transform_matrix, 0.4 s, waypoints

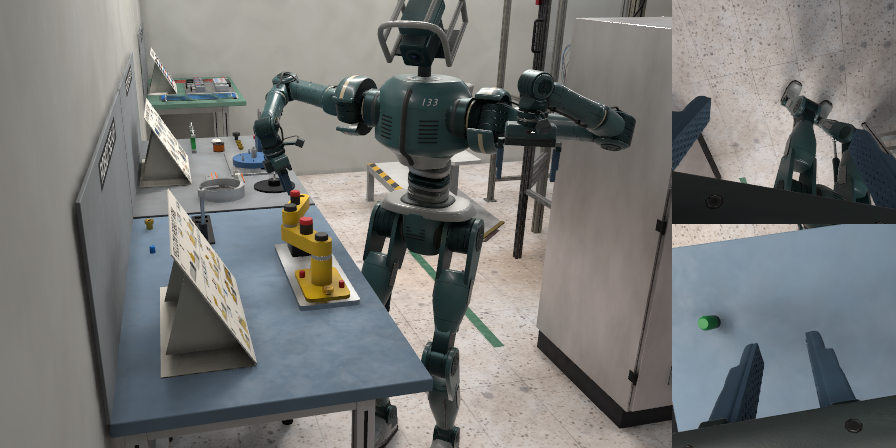R 185 -375 973, -24 20 -95, 63 78 1, 35. L 311 390 1169, 0 0 -100, 34 -94 0, 110. Base. Camera 1828 779 1608, -80 -48 -35, -51 86 0
right matrix: -0.741 0.629 -0.235 0.185 0.597 0.777 0.201 -0.375 0.309 0.008 -0.951 0.973; gripper: 0.035
left matrix: 0.941 0.338 0.000 0.311 0.338 -0.941 -0.004 0.390 -0.001 0.004 -1.000 1.169; gripper: 0.110
base: 0.000 0.000 0.000

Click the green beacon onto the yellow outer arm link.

right matrix: -0.822 0.501 -0.271 0.107 0.476 0.866 0.154 -0.432 0.311 -0.002 -0.950 0.919
left matrix: 0.941 0.338 0.000 0.311 0.338 -0.941 -0.004 0.390 -0.002 0.004 -1.000 1.169
